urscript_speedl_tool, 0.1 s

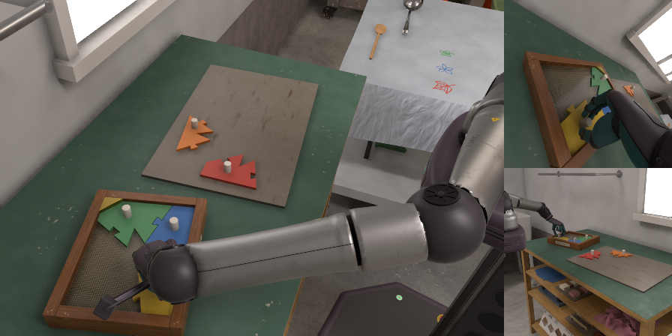R -138 729 441, 5 100 7, -54 -3 84, 20, tips 15 29 124, 24 63 125, 6 65 125, -10 43 56, -22 42 52. Base. Camera 1610, 3 69 72, 100 -5 0

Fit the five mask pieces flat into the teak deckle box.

speedl(in_tool([0.000, 0.000, 0.000, 0.00, 0.00, 0.00]), a=5)
rq_move(191)
set_thumb([-0.002, -0.034, 0.000])
set_index([0.001, 0.039, -0.001])
set_middle([0.000, 0.036, 0.001])
set_ring([0.000, -0.013, 0.012])
set_little([0.009, -0.010, 0.021])
set_base([0.000, 0.000, 0.00])
